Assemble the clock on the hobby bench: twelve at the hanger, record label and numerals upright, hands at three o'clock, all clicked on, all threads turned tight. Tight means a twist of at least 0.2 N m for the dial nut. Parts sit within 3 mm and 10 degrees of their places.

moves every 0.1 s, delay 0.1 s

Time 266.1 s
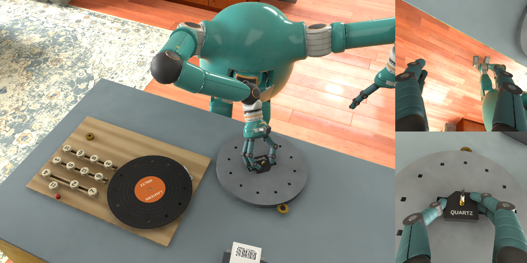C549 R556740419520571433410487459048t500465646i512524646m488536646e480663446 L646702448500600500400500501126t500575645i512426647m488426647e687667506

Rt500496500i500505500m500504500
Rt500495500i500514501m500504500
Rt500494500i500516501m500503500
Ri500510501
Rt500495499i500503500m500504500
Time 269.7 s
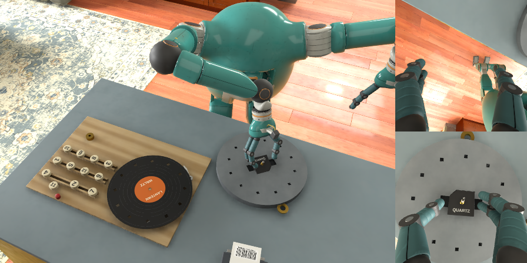C549 R556734419512590459410492457063t500459645i512540647m488539647e480656449 L646702448500600500400500501126t500575645i512426647m488426647e687667506

R500504499
R500508497
R500511497
R500512498
R500510499
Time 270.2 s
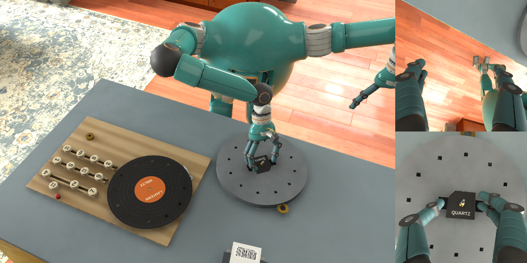C549 R556737418512590459410492457063t500459645i512540647m488539647e480657448 L646702448500600500400500501126t500575645i512426647m488426647e687667506

R500506499
hold
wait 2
Rt500505500i500495500m500495500
hold
Rt500505500i500495500m500495500
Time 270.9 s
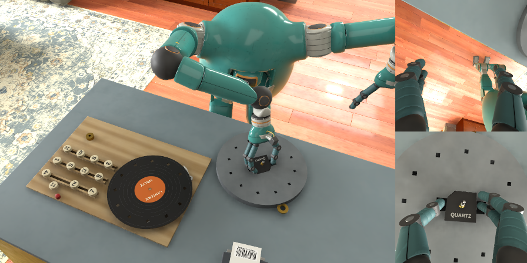C549 R556739417512590459410492457059t500461645i512538647m488538647e480659447 L646702448500600500400500501126t500575645i512426647m488426647e687667506

Rt500505500i500495500m500495500
Rt500499500i500495500m500499500
Rt500512498i500491499m500490498
Rt500526493i500482496m500479495
Rt500536486i500476492m500471491
R499499500498501500500t500530489i500485495m500472492
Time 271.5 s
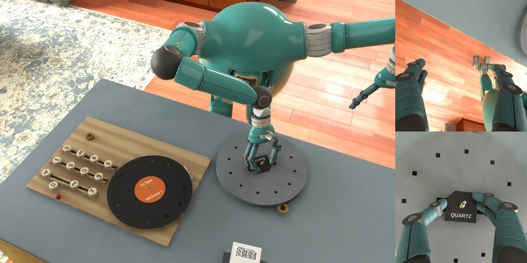C549 R557739417512590459410492457046t500467645i512525645m488536647e480659447 L646702448500600500400500501126t500575645i512426647m488426647e687667506

R498498500494501499500t500525492i500494499m500473494
R497496500492500498500t500517496i500505503m500477496
R497496500491500497500t500510498i500510504m500482497e497495503
R497498499491500498500t500507499i500511503m500485498
R498500499492500498500t500505499i500510502m500487498
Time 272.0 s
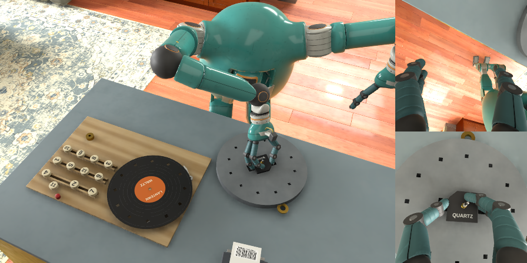C549 R557738418515585450410491458040t500469645i512515643m488537647e480658448 L646702448500600500400500501126t500575645i512426647m488426647e687667506

R498501499493500498500t500505500i500508502m500489499
R498502500493500498500t500507499i500504501m500488498
R499502500495500499500t500511498i500499500m500486498
Rt500516497i500495499m500484497
R500500499499501500500t500517496i500495498
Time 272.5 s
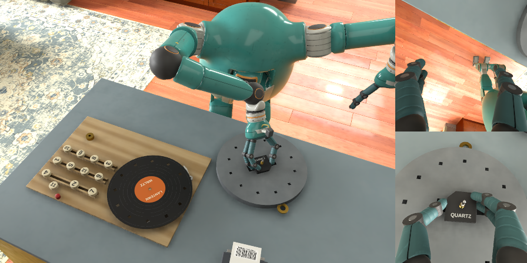C549 R556738418518578440409489459047t500466646i512525646m488535647e480659447 L646702448500600500400500501126t500575645i512426647m488426647e687667505

R500500499t500516497i500497499
Rt500513497i500501500m500486498
R499500499500500500500t500511498m500487498
R499501499499500500500t500509498i500503501m500488498
R499504500498500499500i500503501m500489498
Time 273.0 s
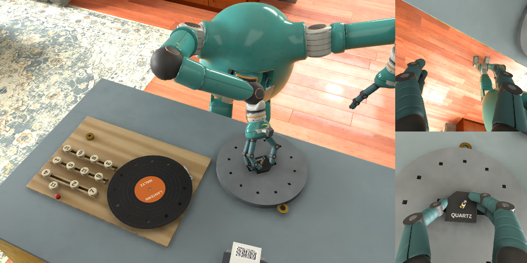C549 R556738418517577439409489460045t500467645i512522645m488536647e480660447 L646702448500600500400500501126t500575645i512426647m488426647e687667505

R499505500498500499500
R499506500t500511498i500501500m500487498
R499507500499500500500t500512498i500498500m500486498
R499508500t500513498m500485498
hold
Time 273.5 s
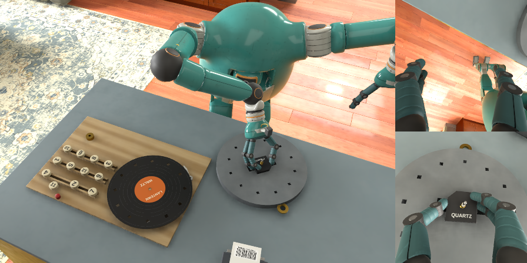C549 R556739418519575436409488460046t500467645i512524645m488536647e480661446 L646702448500600500400500501126t500575645i512426647m488426647e687667505

Rt500509498i500501500m500487498
Rt500505499i500504500m500490499
Rt500504499i500505500m500492499
Rt500507499i500503501m500489499
Rt500504499i500499500m500495499
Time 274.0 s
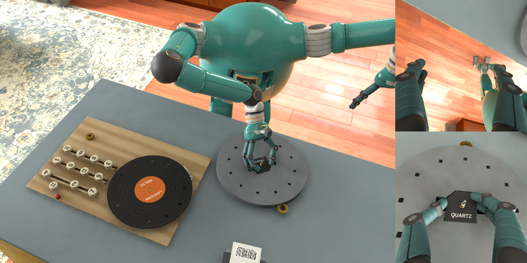C549 R556741418518575437409488460048t500466646i512526646m488536647e480662446 L646702448500600500400500501126t500575645i512426647m488426647e687667505

Rt500501500m500501500
Rt500499500i500499500m500502500
Rt500498500i500502500m500503500
Rt500497500i500504500m500504500
Rt500495500i500510500m500507500
Ri500510501m500508500
Ri500508501m500509500
Rt500496500m500510500
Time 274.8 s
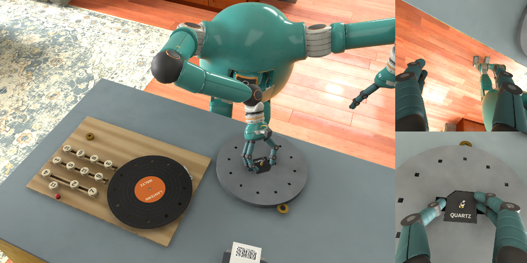C549 R556741418518575437409488460056t500462646i512535646m488537647e480662446 L646702448500600500400500501126t500575645i512426647m488426647e687667505

Ri500503500m500511500
Rt500495500m500512500
Rt500494500i500501500
Rm500513499
R499501499t500493500m500514499
R499499499m500515499
R499496499t500492500m500516500
R499491499504500501500m500517500
R499484498510500503500t500493500e497479509
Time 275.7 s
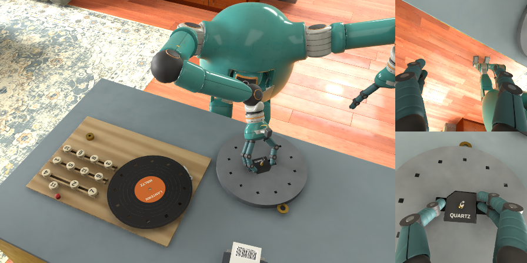C549 R556740418518576437409488460063t500460645i512538647m488541646e480660447 L646702448500600500400500501126t500575645i512426647m488426647e687667505

R499476497517501505500t500498500m500505500e495483508
R501473497524501507500t500509500i500495500m500490500e496492504
R501474497529500508500t500523497i500485498m500476499e504501499
R502477497530499508500t500502500i500501500m500498500e514503496
R502482499527499507500t500496500i500504500m500499500
